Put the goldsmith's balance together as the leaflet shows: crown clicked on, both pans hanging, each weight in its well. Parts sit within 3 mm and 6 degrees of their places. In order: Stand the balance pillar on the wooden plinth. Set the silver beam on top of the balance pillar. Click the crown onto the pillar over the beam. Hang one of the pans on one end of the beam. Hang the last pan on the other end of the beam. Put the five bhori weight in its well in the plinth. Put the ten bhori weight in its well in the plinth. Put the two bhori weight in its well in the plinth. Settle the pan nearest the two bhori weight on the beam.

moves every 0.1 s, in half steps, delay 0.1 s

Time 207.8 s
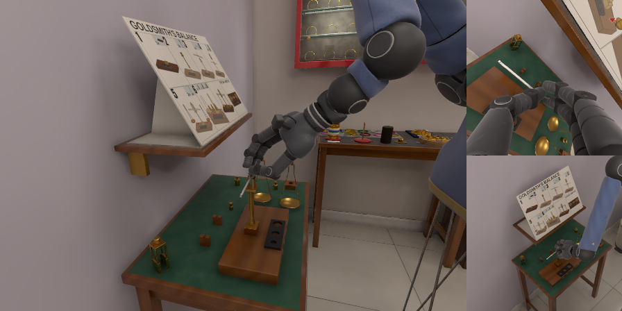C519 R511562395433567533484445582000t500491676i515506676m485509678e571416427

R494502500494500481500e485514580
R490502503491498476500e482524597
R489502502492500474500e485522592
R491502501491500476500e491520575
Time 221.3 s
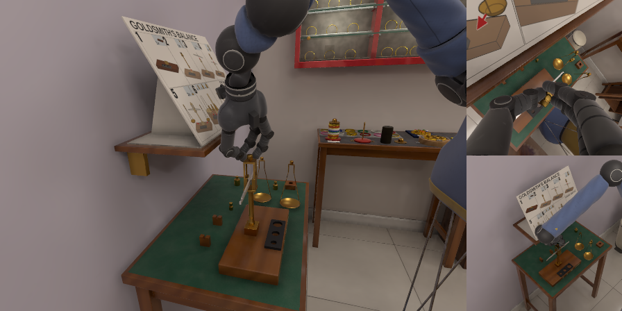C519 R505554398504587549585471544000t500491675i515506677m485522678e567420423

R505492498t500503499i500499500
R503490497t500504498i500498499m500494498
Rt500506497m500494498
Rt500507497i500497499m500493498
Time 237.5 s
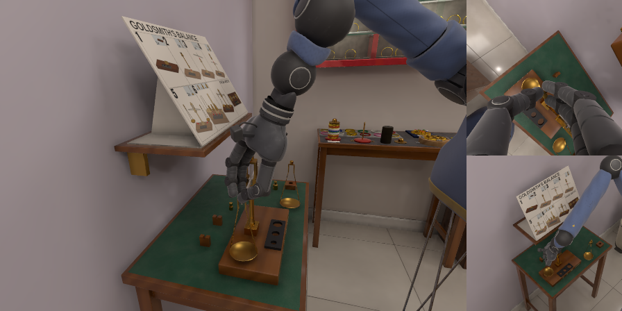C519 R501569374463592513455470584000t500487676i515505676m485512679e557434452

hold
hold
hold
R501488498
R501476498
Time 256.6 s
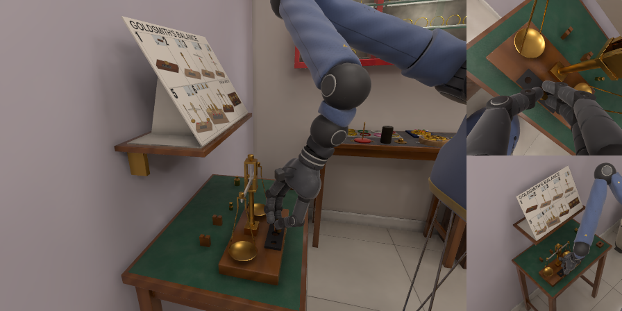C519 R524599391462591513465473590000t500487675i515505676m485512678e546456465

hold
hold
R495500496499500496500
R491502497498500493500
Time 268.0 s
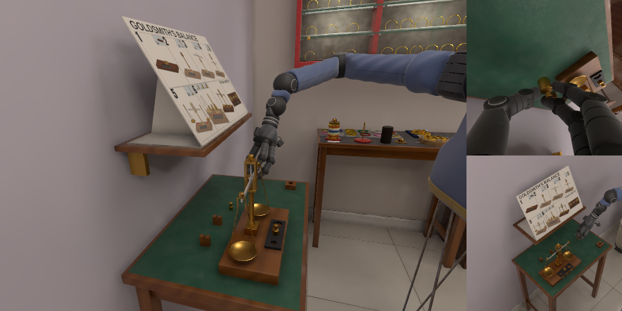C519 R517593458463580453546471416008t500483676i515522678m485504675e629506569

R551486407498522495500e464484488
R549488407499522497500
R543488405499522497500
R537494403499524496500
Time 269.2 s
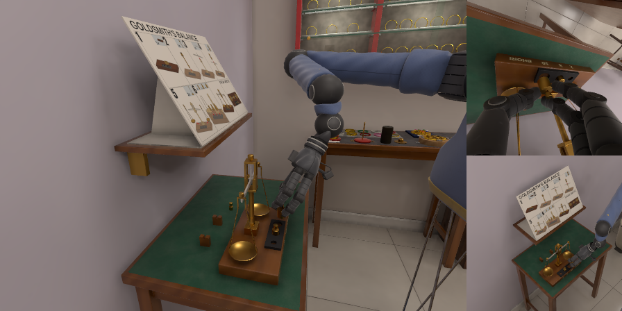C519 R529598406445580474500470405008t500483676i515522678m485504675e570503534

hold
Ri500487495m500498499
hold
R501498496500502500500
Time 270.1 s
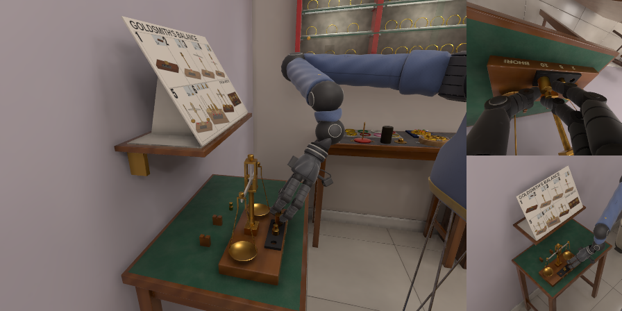C519 R528601405444579475499469405007t500483677i515522678m485503675e567506531

R492498491506500494500
R492500493
R499502497503500499500
R503504499
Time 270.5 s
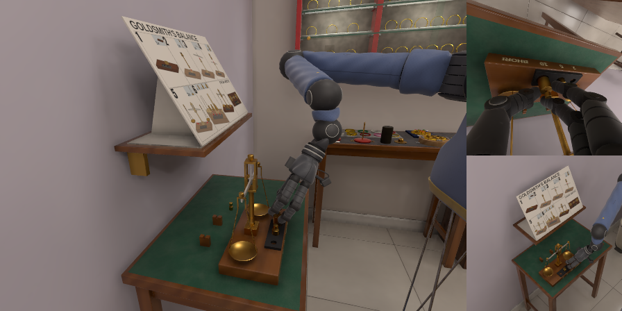C519 R527601404446581478498472404007t500483677i515522678m485503675e564503528

R503506497
R503506497
R503506499
hold
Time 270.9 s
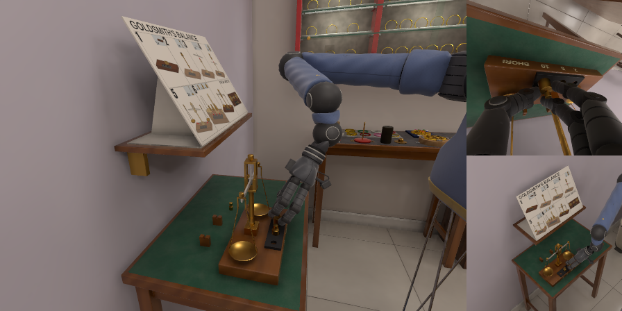C519 R527603404446581478499473404007t500483677i515522678m485503675e564505527

hold
R501498496
hold
hold
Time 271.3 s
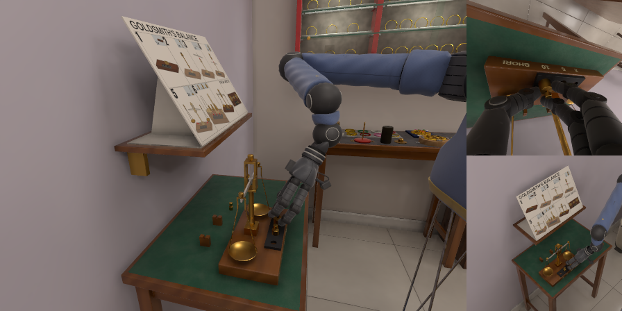C519 R527603404446581478499473404007t500483677i515522678m485503675e564505527

hold
Rt500507497i500490497m500499500
Rt500502499i500497499m500499500
Rt500499500i500501500m500501500
Rt500498500i500502500m500502500
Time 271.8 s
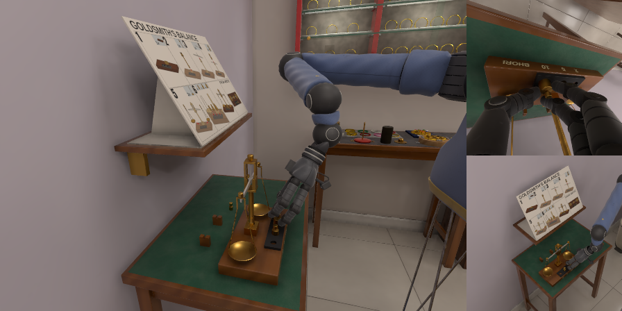C519 R527603404446581478499473404008t500483676i515523678m485503675e563505527

Rt500496500i500503500m500504500
Rt500495500i500503500m500505500
Rt500490501i500508500m500517502
Rt500489501i500505500m500518503
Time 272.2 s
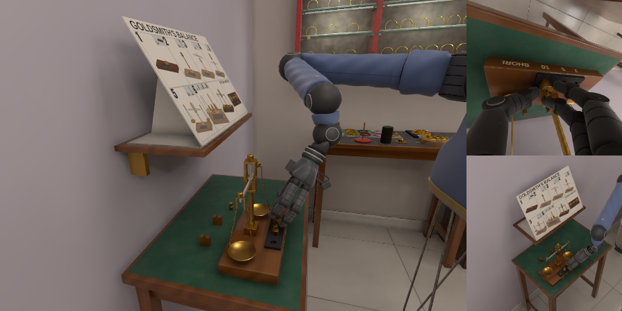C519 R527603404446581478499473404014t500480676i515527678m485508675e564505527

Ri500501500m500515502
Rt500498500i500496500m500508501
Rt500502500i500495500
hold
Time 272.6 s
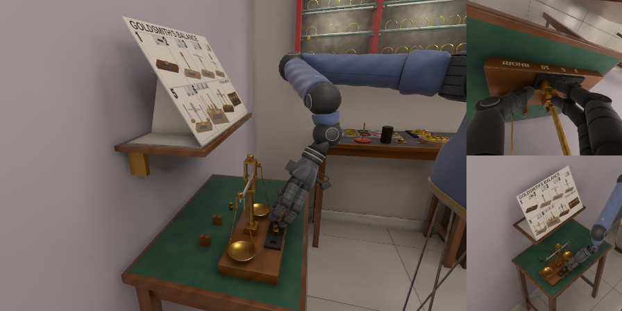C519 R527603404446581478498473404033t500471677i515528678m485525678e564505527

R503494499
R511482504
R523466512
R528452537498502495500e558468554
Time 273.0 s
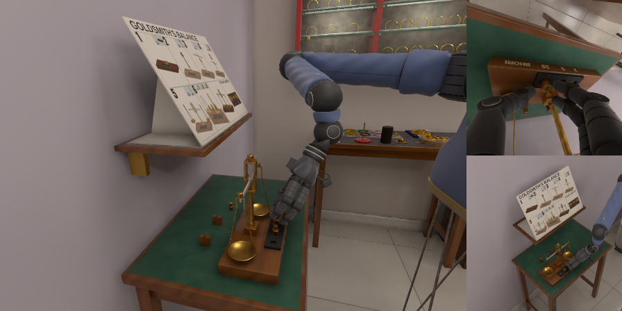C519 R528601405446581478498473404030t500473677i515526678m485525678e564504528

R525446562495504490500e594462583
R516454582493506489500e621470598
R504468592491508489500e635492601
R484484596491514490500
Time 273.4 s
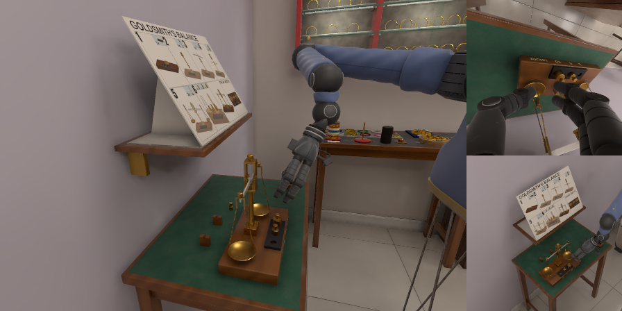C519 R533592420450583476493469405030t500473677i515526678m485525678e580496542

R464496591492518493500
R440508577496520494500
R422516560498520493500e519514513
R411524539500522494500e482506492
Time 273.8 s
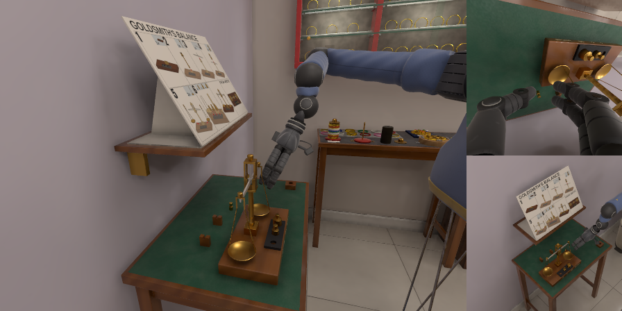C519 R522592439452585478479465409030t500473677i515526678m485525678e600500556

R406528523502522494500e452506473
R413536502503520497500e433512460
R422540488505516498500e425516453
R443538481504510499500e440514460
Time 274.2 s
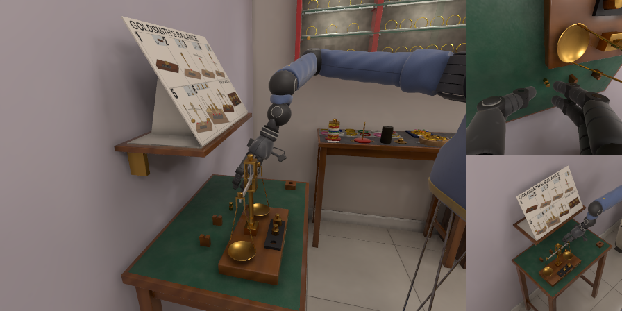C519 R503600443453587486464467413030t500473677i515526678m485525678e591501551

R464528481504506501500e457516471
R485514488e481512487
Re495508496
hold
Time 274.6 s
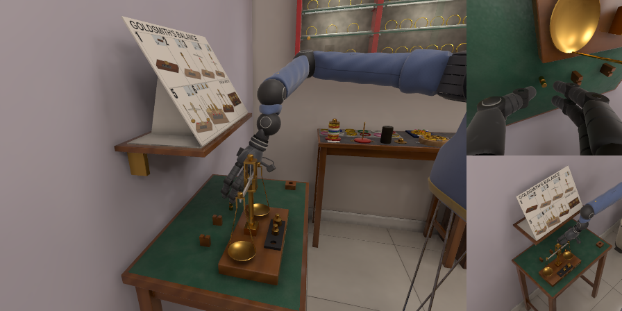C519 R495605441453588489461468414030t500473677i515526678m485525678e581503544

hold
R496512499502500501500t500504500i500496500m500497500
R490526499t500506500i500494500m500495500
R488528498t500506500
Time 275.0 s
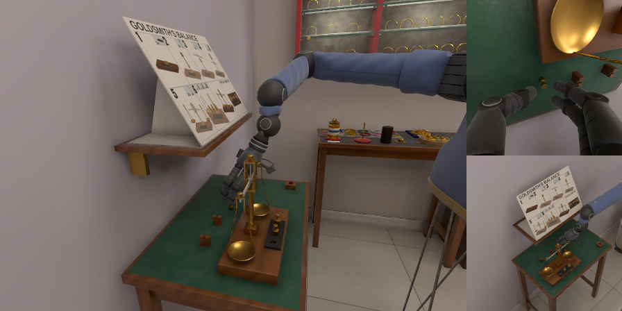C519 R495607440453588490461469413027t500475677i515524678m485524678e580504543

R493518496t500506500i500494500m500495500
R498508495t500506500i500494500m500495500
Rt500506500i500494500m500495500
Rt500506500i500494500m500495500
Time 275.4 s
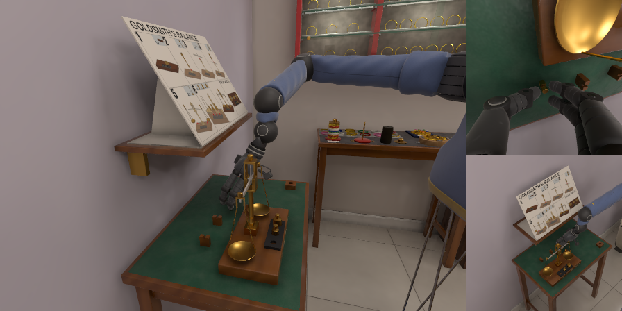C519 R493611440453588490461469413013t500482677i515517678m485518678e579507542

Rt500506500i500494500m500495500
Rt500506499i500494499m500495500
Rt500500499i500499499m500495500
Rm500495500
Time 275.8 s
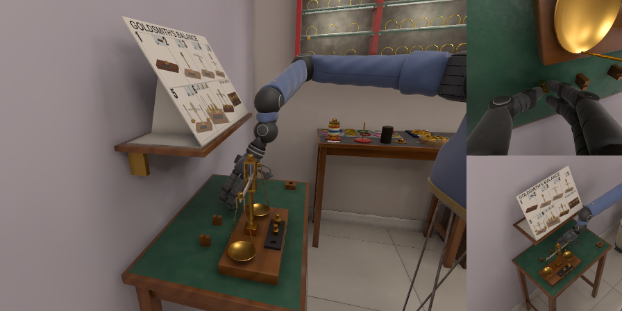C519 R493611440453588490461469413004t500487677i515514679m485513678e579507543

Rm500495500
Rt500504499i500496499m500500499
Rt500507498i500494499m500499499
Rt500510497i500492498m500497498
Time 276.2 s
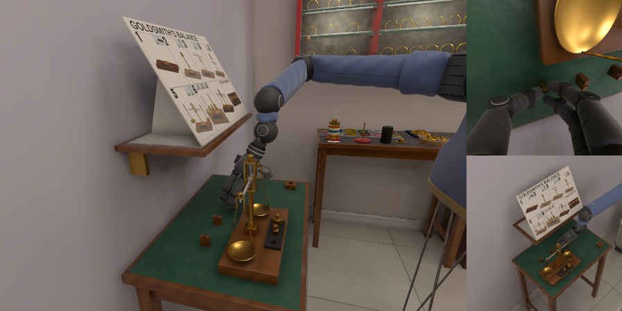C519 R493611440453588490461469413002t500486677i515514679m485509678e579507543

Ri500492497
R503494499i500491496
R504478499i500490496
R508458501
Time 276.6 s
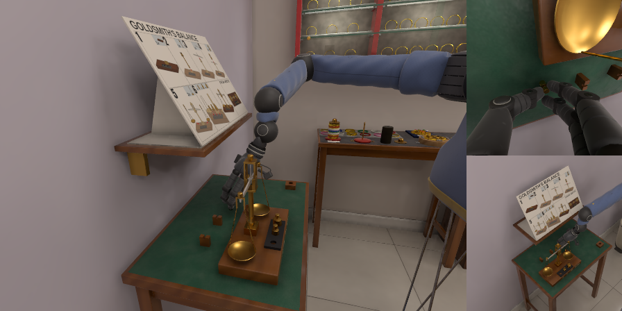C519 R493611440453588490461469413000t500489676i515514679m485506676e579507543

R528442505497494501500e541474529
R549434511493486502500e569478547
R570438511493482502500e589488560
R585448504493478502500e596498560
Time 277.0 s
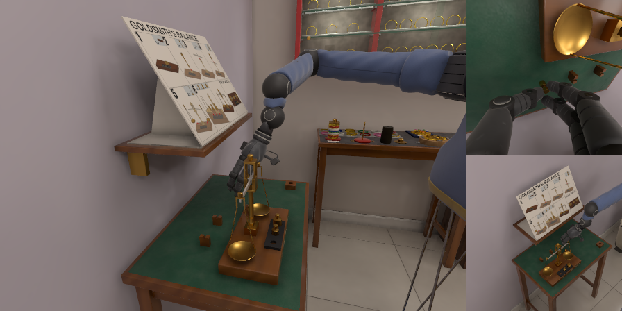C519 R500598442453587484467466412000t500489676i515514679m485506676e587501548

R592460489493474502500e588506551
R592468472493472502500e575506540
R586472453495472502500
R576478437497474501500
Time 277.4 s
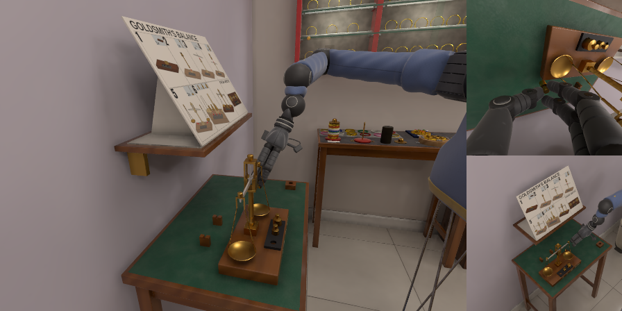C519 R520590439455585472485461409000t500489676i515514679m485506676e604501558

R561482421500474500500
R542486409503472499500e451486475
R519490401503474499500e426484456
R503494398503476499500e415486446
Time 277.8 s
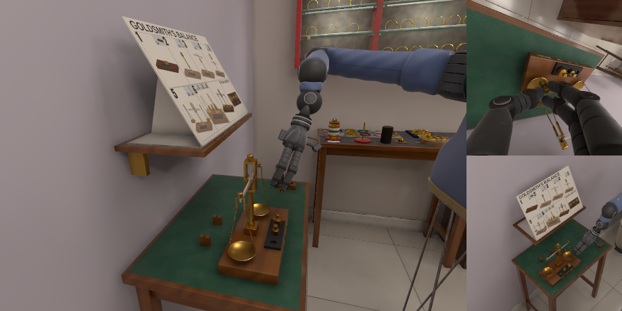C519 R532587422461585464503462408000t500489676i515514679m485506676e599499556

R488498399503476497500e413488440
R479502400501478496500e413498434
R470512403501478496500e417506434
R465522410503478499500e423512434
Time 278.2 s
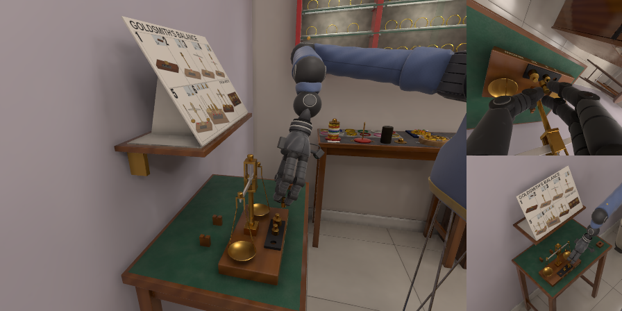C519 R529588400469586460518464409000t500489676i515514679m485506676e579495541

R464536426503480499500
R468546445501484498500
R479544468500488500500
R488536485500494500500
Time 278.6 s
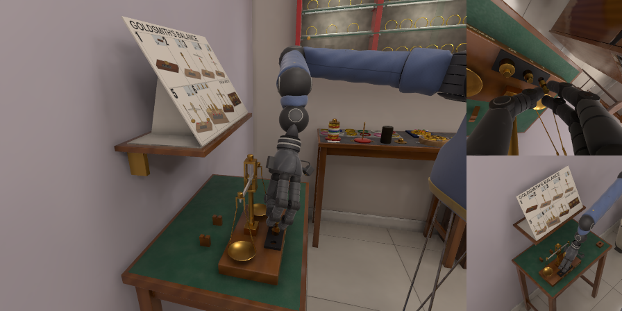C519 R522597386476587458530465411000t500489676i515514679m485506676e564499527

R496518494500498500500
hold
hold
hold
